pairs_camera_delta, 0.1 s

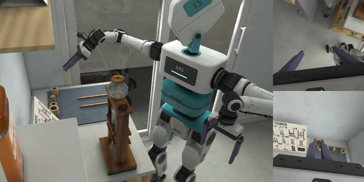R -397 -131 1406, -74 65 16, -30 -53 79, 18. L 341 255 1066, -5 84 54, -69 -42 58, 128. Base. Camera 1042, 5 -84 -54

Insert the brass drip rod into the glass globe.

R: position x=+31 y=-10 z=-44 rotation rx=+0.3 ry=-3.1 rz=-2.1 grip=-18 | L: position x=+0 y=+0 z=+0 | base forward=+0 left=+0 turn_left=+0.0
